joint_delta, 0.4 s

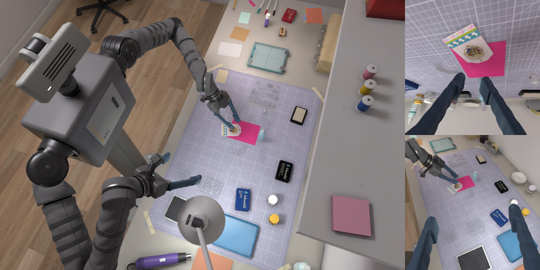R joints 58 46 -29 139 -126 103 -28, 415 -87 386, 34 65 -68, 93 -32 17, 124. L joints 10 63 -32 129 52 -68 51, 488 283 77, 61 -19 -77, 36 93 5, 28. Camera 628 -320 1262, -20 38 -90, 94 34 -6

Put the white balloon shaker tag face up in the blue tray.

R499500501500501499500500 L531488488482566454516500
